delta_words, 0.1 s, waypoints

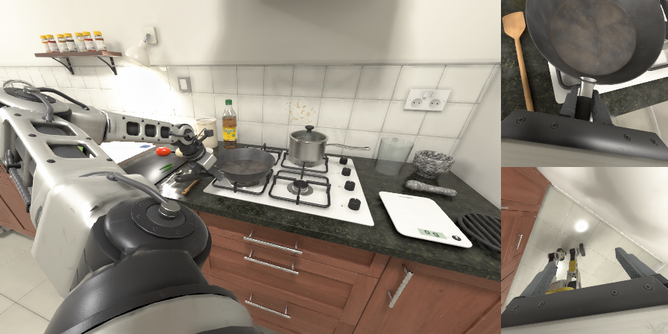R 450 139 -210, 0 100 0, 45 0 -89, 110. L -124 342 599, 36 85 38, 73 0 -68, 25. Camera 423, 0 46 89, 100 0 0

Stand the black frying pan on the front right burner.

R near 1 L right 5 up 29 tipaway 0 close 24
